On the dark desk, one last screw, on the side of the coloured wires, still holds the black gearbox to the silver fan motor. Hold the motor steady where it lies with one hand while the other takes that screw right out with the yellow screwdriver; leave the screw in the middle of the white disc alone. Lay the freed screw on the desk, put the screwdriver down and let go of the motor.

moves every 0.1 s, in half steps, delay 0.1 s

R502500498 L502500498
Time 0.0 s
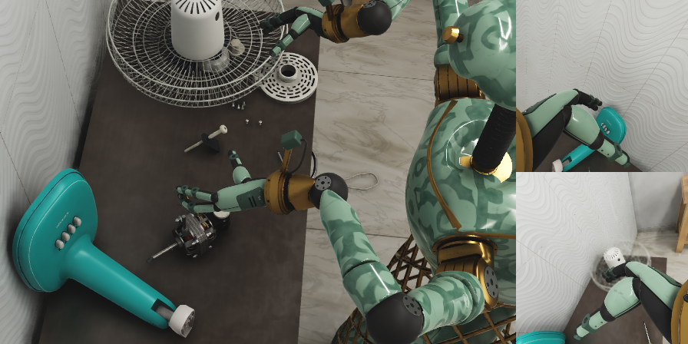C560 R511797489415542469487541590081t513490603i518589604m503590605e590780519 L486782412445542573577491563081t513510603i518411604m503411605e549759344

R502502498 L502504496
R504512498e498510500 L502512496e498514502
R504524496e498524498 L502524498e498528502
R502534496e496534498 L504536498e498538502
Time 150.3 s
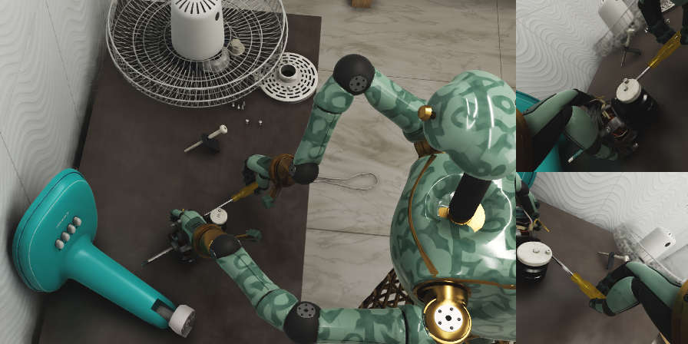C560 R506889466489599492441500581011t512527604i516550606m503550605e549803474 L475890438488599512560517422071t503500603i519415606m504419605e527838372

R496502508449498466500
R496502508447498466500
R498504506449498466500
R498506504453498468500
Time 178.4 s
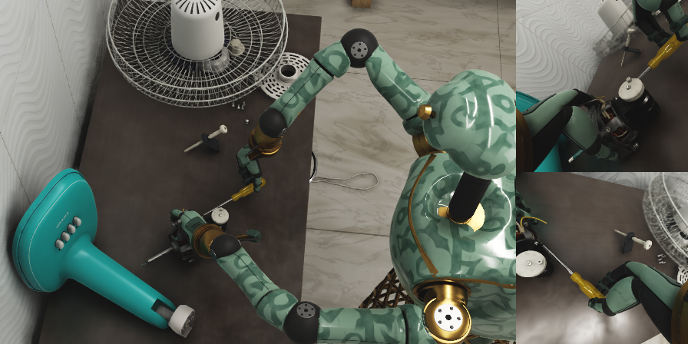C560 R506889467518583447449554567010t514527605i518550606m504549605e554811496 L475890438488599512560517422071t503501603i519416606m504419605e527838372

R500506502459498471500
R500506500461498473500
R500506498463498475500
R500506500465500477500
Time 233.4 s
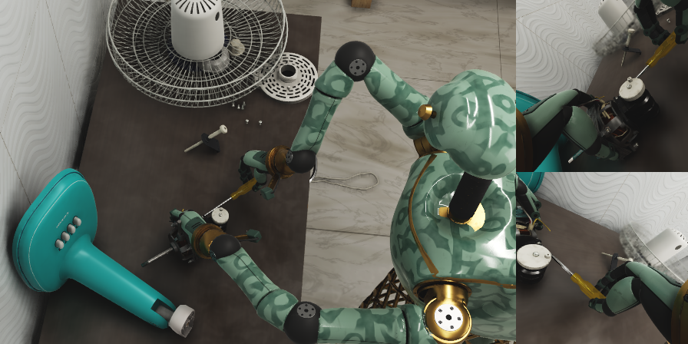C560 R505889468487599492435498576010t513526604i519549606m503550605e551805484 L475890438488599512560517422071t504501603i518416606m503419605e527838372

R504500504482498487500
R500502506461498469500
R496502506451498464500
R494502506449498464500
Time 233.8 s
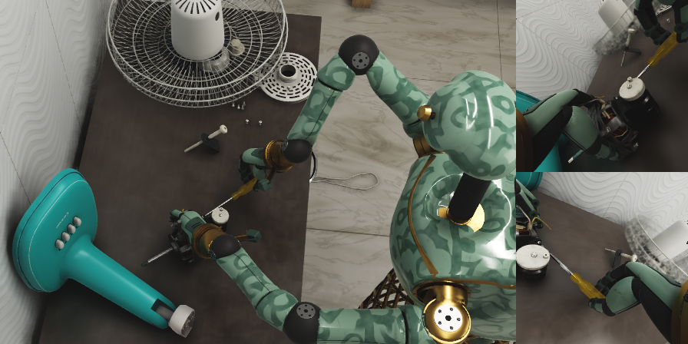C560 R505889468499597475435519574010t513526605i519549606m503550605e553805487 L475890438488599512560517422071t504501603i519416606m504419605e527838372

R496502504451498464500
R498504502453498464500
R498506502455498467500
R500506502459498469500
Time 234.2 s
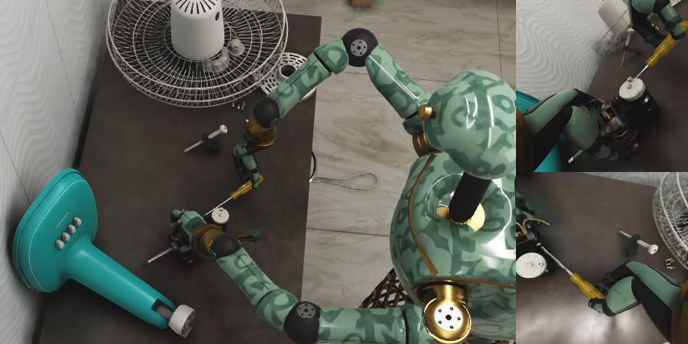C560 R505889468524578442446560559010t513526604i519549606m503549605e555815499 L475890438488599512560517422071t503501603i519416606m504419605e527838372

R500506500461498471500
R500506500463498473500
R500506500467500477500
R500506498471500479500
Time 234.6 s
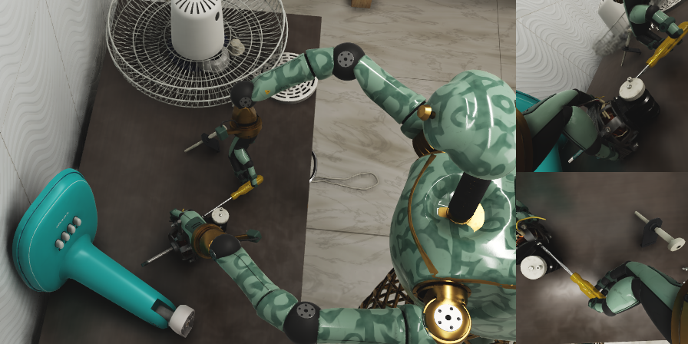C560 R505889468539551423462585537010t514526605i519549606m503549605e551828501 L475890438488599512560517422071t504501603i519416606m504419605e527838372

R498502496480500485500
R496500492496500496500
R496496492522500515500e510482510
R498492494543500531500
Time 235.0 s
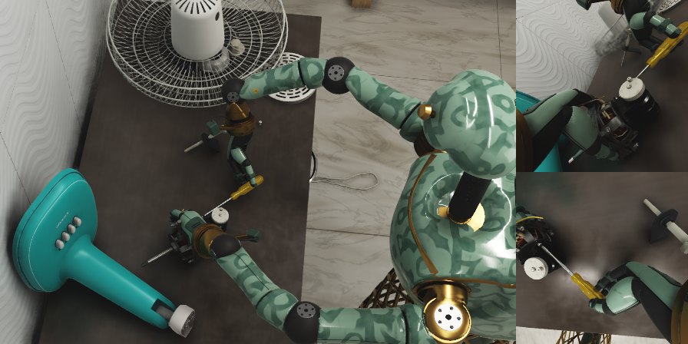C560 R505890468542541419469590529010t513526604i519549606m503550605e547835498 L475890438488599512560517422071t503501603i518416606m503419605e527838372

R500488492557502544500
R502488488564502550500
R504488486568500554500
R506488486570500556500
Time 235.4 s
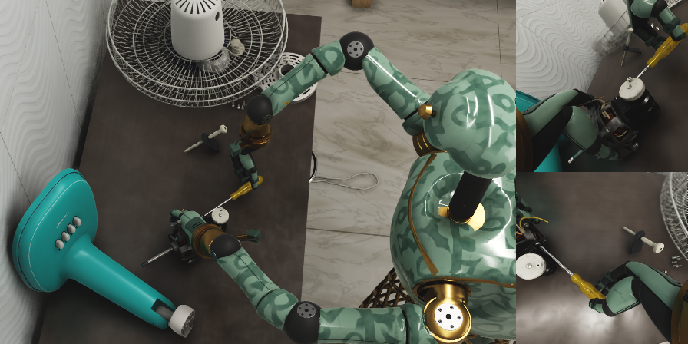C560 R505890468522582446445556562010t512527604i519549606m503550605e554821501 L475890438488599512560517422071t503501603i518416606m503419605e527838372

R508490486568500556500e481434417
R508492486562498552500e469468413
R506494490539498535500
R506496496512498512500
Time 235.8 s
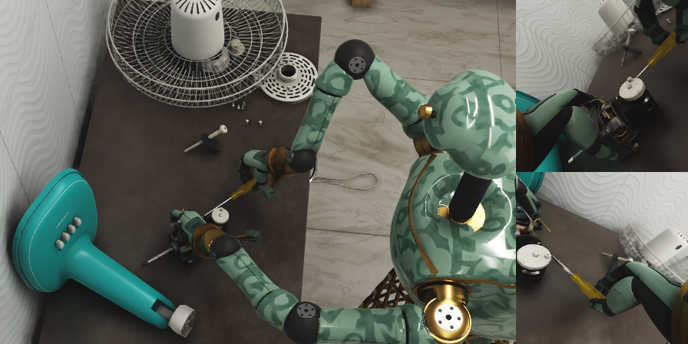C560 R505889468487599492434498576010t513526604i519549606m503550605e551806485 L475890438488599512560517422071t504501603i519416606m503419605e527838372

R504500502482498487500
R500504506461498471500
R496502508451498462500
R494502506449498462500
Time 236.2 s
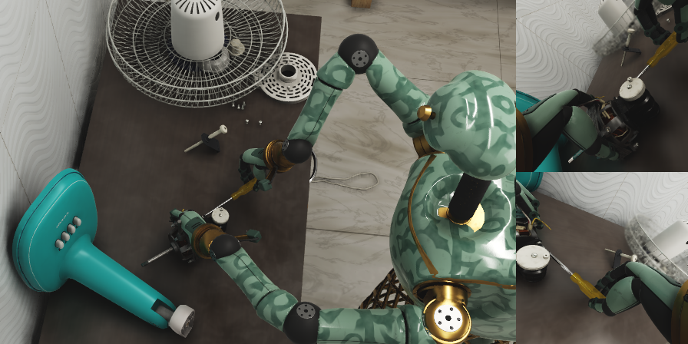C560 R505889468499597475435518574010t513526605i519549606m503549605e553806489 L475890438488599512560517422071t504501603i519416606m504419605e527838372

R496502504449498464500
R498504502453498466500
R498506502457498467500
R498506500459498469500
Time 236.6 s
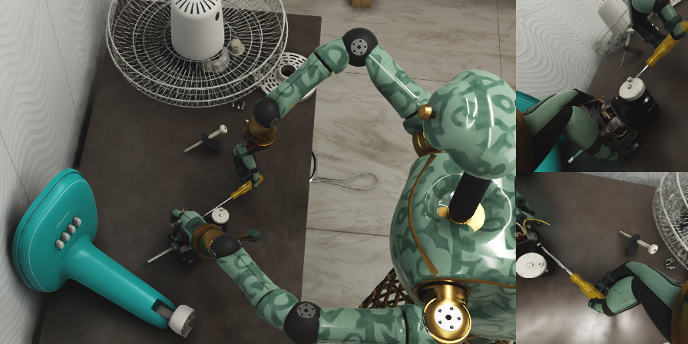C560 R505889468523578442446560559010t513526604i519549606m503549605e555816500 L475890438488599512560517422071t503501603i519416606m504419605e527838372

R500506500461498471500
R500506500463498473500
R500506498467498475500
R500506498471500479500
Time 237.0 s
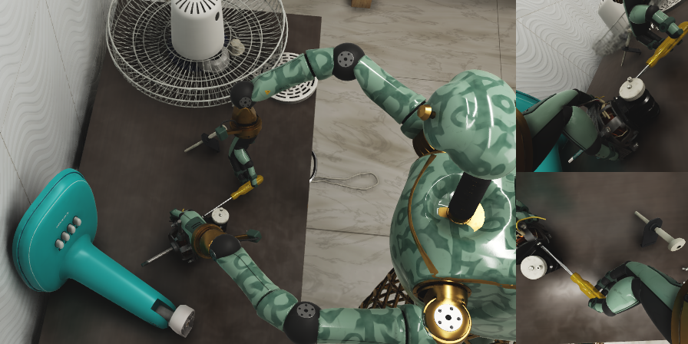C560 R505889468539551423462585537010t513526605i519549606m503549605e551828501 L475890438488599512560517422071t503501603i519416606m504419605e527838372

R500502498480500487500
R502500498
hold
hold
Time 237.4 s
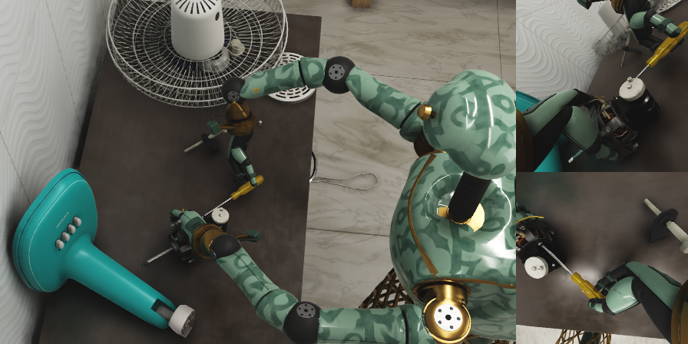C560 R505890468543538418469592526010t514526605i519549606m503549605e548835498 L475890438488599512560517422071t503501603i519416606m504419605e527838372

Ri498486495m501495498
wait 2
R498500496
R496500494
hold
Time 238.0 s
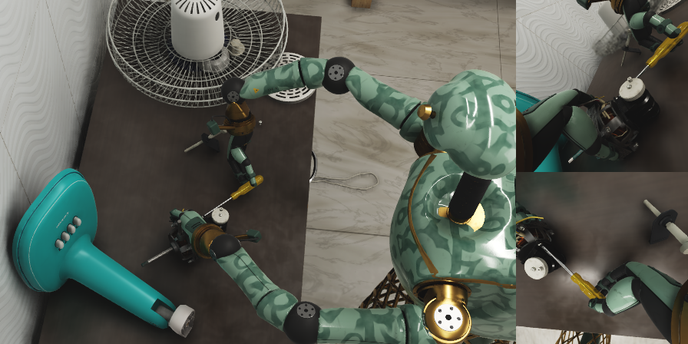C560 R505890468543538418469591526010t513526604i517549606m504549605e548835498 L475890438488599512560517422071t503501603i519416606m503419605e527838372

R498498494
hold
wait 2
R500496494523502517500
R502492494545502533500
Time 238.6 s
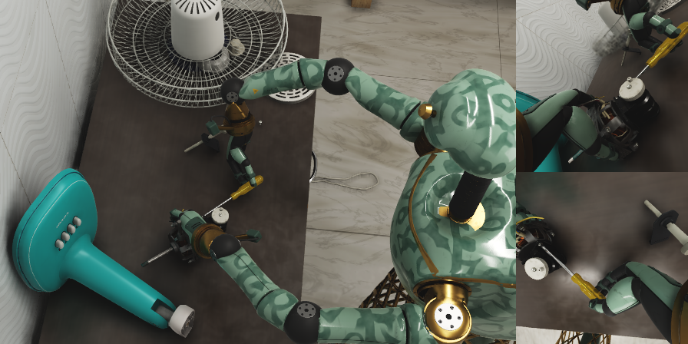C560 R504890468543538418469591526010t512526604i517549606m504549605e547835497 L475890438488599512560517422071t503501603i518416606m503419605e527838372

R504488492557502544500t505517494m500496498
R504488490564502550500
R504488488566500552500
R506490486566500552500
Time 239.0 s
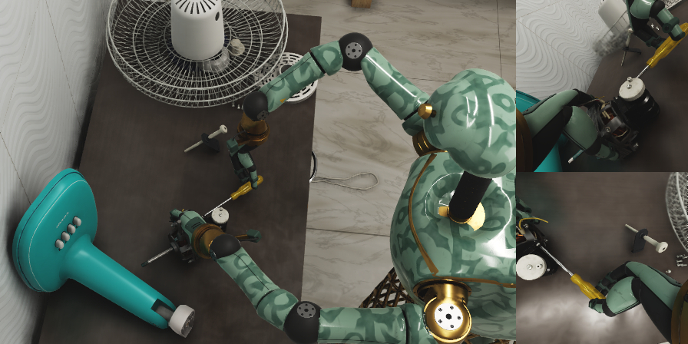C560 R505889468524578442447560559010t512526604i517549606m504549605e554818500 L475890438488599512560517422071t504501603i518416606m503419605e527838372

R508492486566500552500e481432397
R508494486562500550500e471468399
R506496492539500533500e478492435
R506498498512498512500
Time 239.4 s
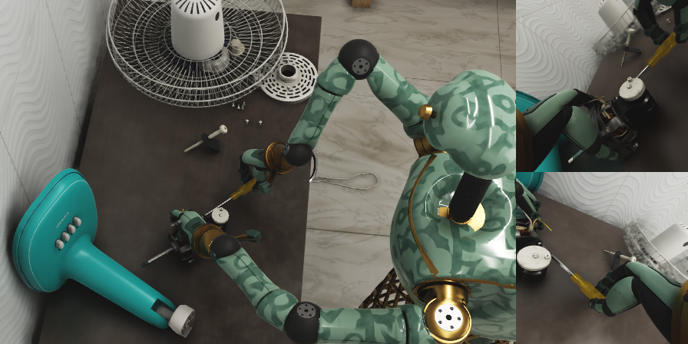C560 R505889468494598482435510575010t513526604i517549606m504549605e551803481 L475890438488599512560517422071t504501603i519416606m503419605e527838372

R504502506484498487500
R500504508463500469500
R496502508451500462500e520520571
R494502506449500462500e513544578
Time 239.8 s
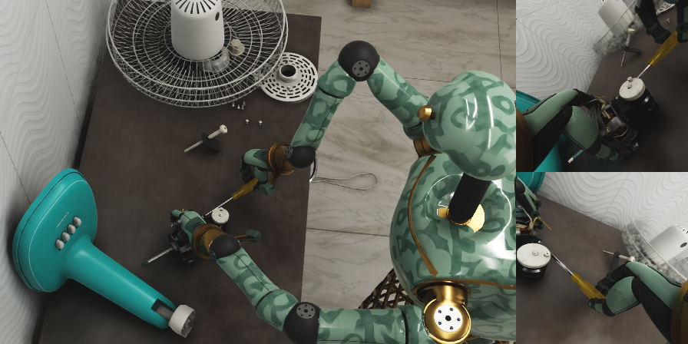C560 R506889468496598480435513575010t514526604i517549606m504549605e553803484 L475890438488599512560517422071t504501603i519416606m504419605e527838372

R496504506451498464500
R498504504453498466500
R500506502455498467500
R500506502459498469500
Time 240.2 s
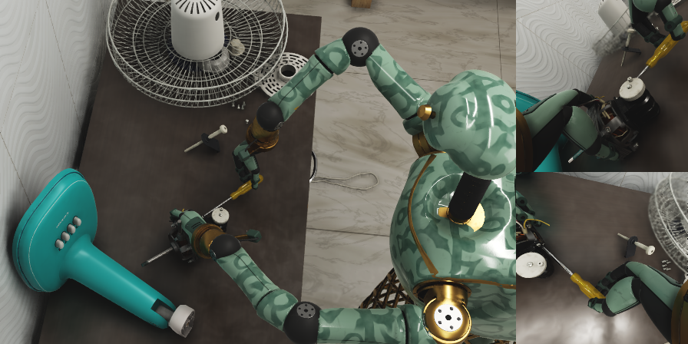C560 R505889468521581445444556562010t514526604i517549606m504549605e555814499 L475890438488599512560517422071t504501603i519416606m504419605e527838372

R500506502461498471500
R500506500463498473500
R500506500467498475500t502517495
R500506498471500479500
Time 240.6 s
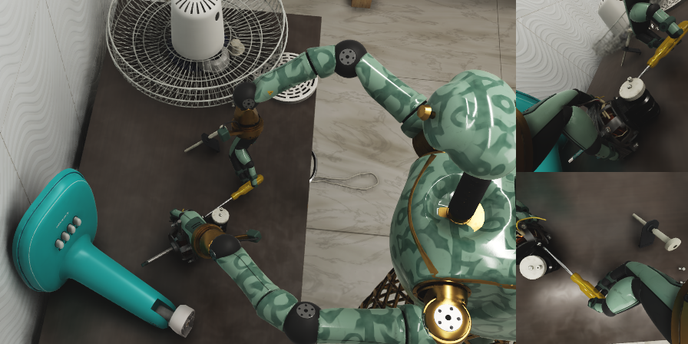C560 R505889468537554425460583539010t514526604i517549606m504549605e551828501 L475890438488599512560517422071t504501603i519416606m504419605e527838372

R498504496482500487500
R496500496496500498500
R498496496520500515500e510480510
R502492496543502529500
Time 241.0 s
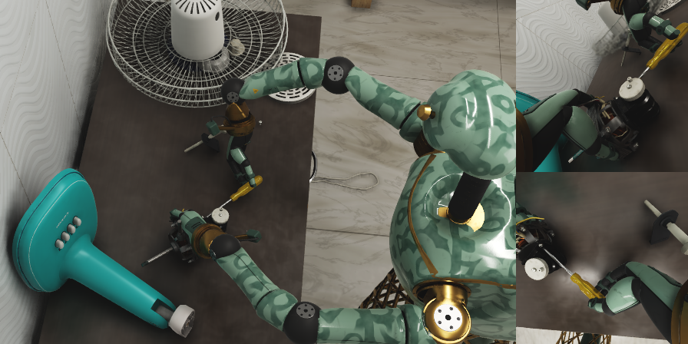C560 R504890468542539418469591527010t514526605i517549606m504549605e547834497 L475890438488599512560517422071t504501603i519416606m504419605e527838372

R506490494557502542500
R506490492564500548500
R508490488568500552500
R510492488568502552500e496412428
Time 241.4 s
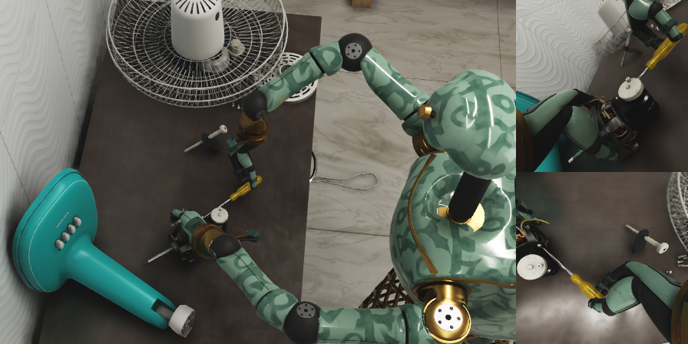C560 R504889468525577442447561558010t513526605i517549606m504549605e554819500 L475890438488599512560517422071t503501603i519416606m504419605e527838372

R512494490566502550500e481436407
R510496490562500548500e469468403
R506496492539500533500
R506498498510500512500
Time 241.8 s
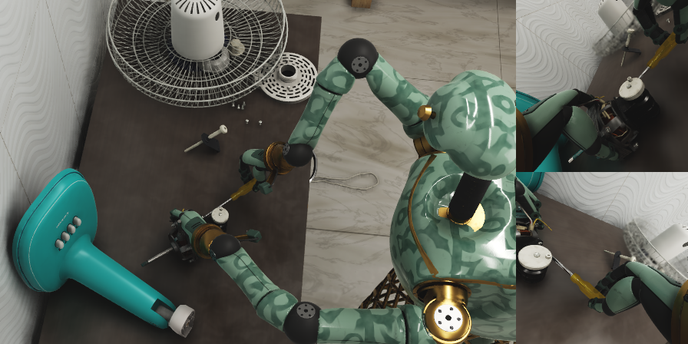C560 R505888468490599488434502575010t513526605i517549606m504549605e551804482 L475890438488599512560517422071t503501603i519416606m504419605e527838372

R504502508482500487500t502518494m500497499
R500504510461500469500
R496502508451500462500
R494502506449500462500e514544570
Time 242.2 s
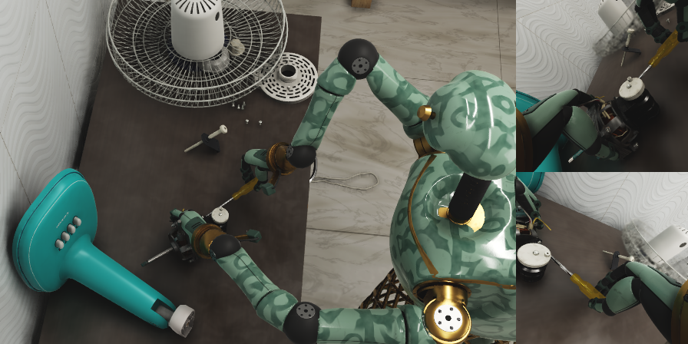C560 R506889468496598480435513575011t513526605i517549606m504549605e553804486 L475890438488599512560517422071t503501603i519416606m504419605e527838372

R494504504449498464500
R496504504451498466500
R498506504457498467500
R500506502459498469500
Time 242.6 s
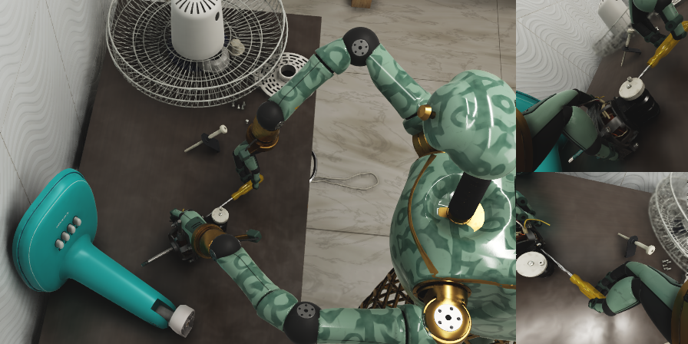C560 R505889468521581445444556561011t513526605i517549606m504549605e555815500 L475890438488599512560517422071t503501603i519416606m504419605e527838372

R500506500461498471500
R500506500465500473500
R500506500467500475500
R500504498471498479500
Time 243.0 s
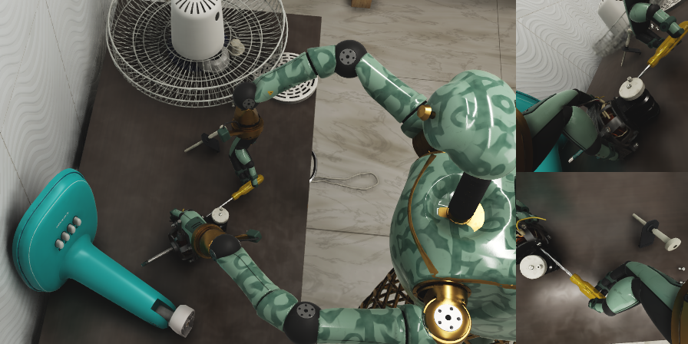C560 R505889468537554425460583540011t513526605i517549606m504549605e551828501 L475890438488599512560517422071t503501603i519416606m504419605e527838372

R498502496482500487500
R496502494496500498500
R498498494520500515500e510482510
R500492494543502529500
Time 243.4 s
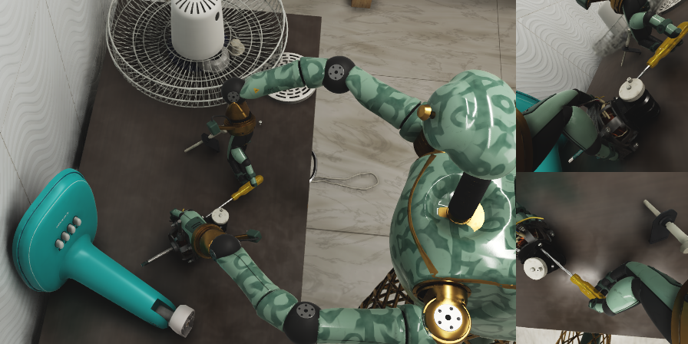C560 R505890468543539418469591527010t512526605i517549606m504549605e548834498 L475890438488599512560517422071t503501603i519416606m504419605e527838372

R502488492557502542500
R504488490564502550500
R506488490568500554500
R508490488570500554500
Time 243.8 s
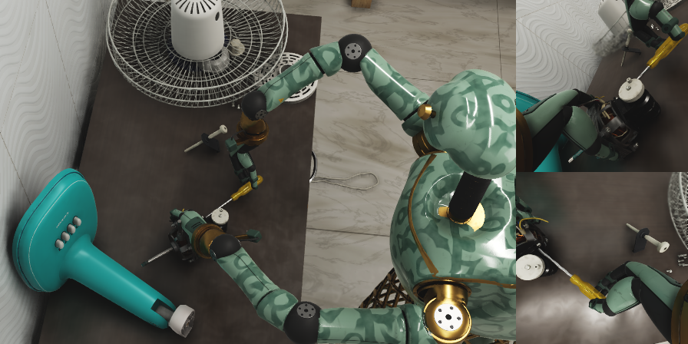C560 R505889468525577441448562558011t512526605i517549606m504550605e554819501 L475890438488599512560517422071t503501603i519416606m504419605e527838372

R510492486568500554500e481434409
R510494488562500550500e469470409
R506496494539500533500e476492441
R506498500510500510500
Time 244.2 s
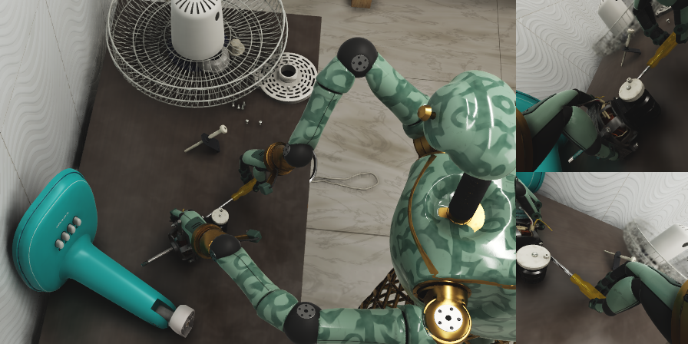C560 R505888468489599489434502575011t512526605i517549606m504550605e551805483 L475890438488599512560517422071t503501603i519416606m504419605e527838372

R504502506482500485500
R500504510461500469500
R496502508449500462500
R494502506447500462500
